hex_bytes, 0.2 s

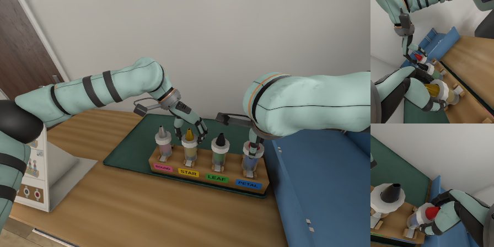R 167 272 259, -2 100 0, 57 2 82, 43, tips 12 11 104, 18 68 105, 3 67 105. L -3 269 307, 0 100 1, -97 -1 25, 43, tips 14 -11 104, 18 -68 105, 3 -66 105. Base. Head 14 21. Camera 1276, -4 57 82, 100 6 0

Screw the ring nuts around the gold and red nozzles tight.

8068008037E47F8A12A367EB76881680686280A7FE83D809805801800814803A18A4F80D8868178027A680C7FD7CC80C800800800800800
